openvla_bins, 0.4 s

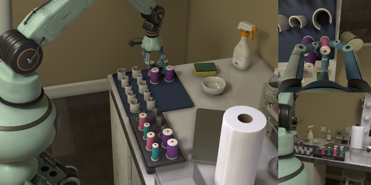R 55 -123 1961, 0 81 58, 35 -54 76, 22, tips 0 -18 146, 17 10 147, -17 10 146. Base. Camera 1101, 0 -81 -58

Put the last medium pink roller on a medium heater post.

128 90 98 128 128 128 14 128 128 129 128 128 128 128 128 128 128 128 128
